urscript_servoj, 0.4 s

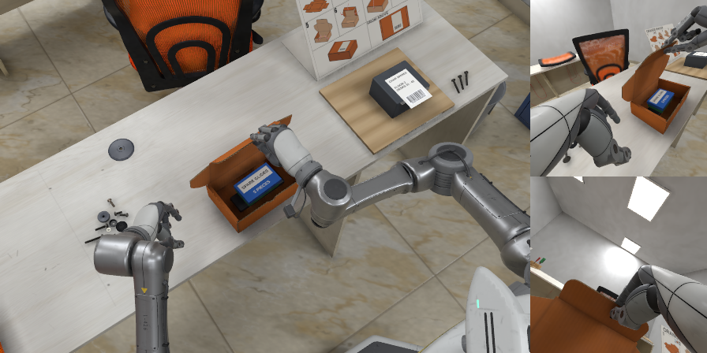R joints 61 26 -65 107 -24 -76 86, 705 54 237, 81 17 -56, 56 5 83, 0, tips 17 43 134, 18 55 136, 7 48 68, -11 46 61. L joints 34 50 -3 109 77 -87 25, 637 306 145, -15 -40 -90, -94 34 0, 31, tips 13 -18 134, 16 -83 136, 7 -47 80, -11 -44 71. Torso joints 574. Base. Camera 120 372 1302, 41 -24 -88, -52 -86 -1
servoj([1.0592, 0.4602, -1.1345, 1.8659, -0.4273, -1.3323, 1.4952]) # right
rq_move(255) # right
set_thumb([0.017, 0.043, 0.134]) # right
set_index([0.018, 0.055, 0.136]) # right
set_middle([0.007, 0.048, 0.068]) # right
set_ring([-0.011, 0.046, 0.061]) # right
servoj([0.5925, 0.8663, -0.0521, 1.8988, 1.3358, -1.5185, 0.4429]) # left
rq_move(180) # left
set_thumb([0.013, -0.018, 0.134]) # left
set_index([0.016, -0.083, 0.136]) # left
set_middle([0.007, -0.047, 0.080]) # left
set_ring([-0.011, -0.044, 0.071]) # left
set_torso([0.574])
set_base([0.000, 0.000, 0.0000])

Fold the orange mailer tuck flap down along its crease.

servoj([0.9622, 0.4533, -1.2231, 1.7385, -0.8494, -1.2453, 1.7128]) # right
set_thumb([0.022, 0.079, 0.115]) # right
set_index([0.026, 0.019, 0.114]) # right
set_middle([0.007, 0.049, 0.068]) # right
servoj([0.5944, 0.8657, -0.0536, 1.8938, 1.3358, -1.5184, 0.4405]) # left
rq_move(179) # left
set_thumb([0.013, -0.019, 0.134]) # left
set_index([0.016, -0.083, 0.135]) # left
set_base([0.000, 0.000, -0.0001])
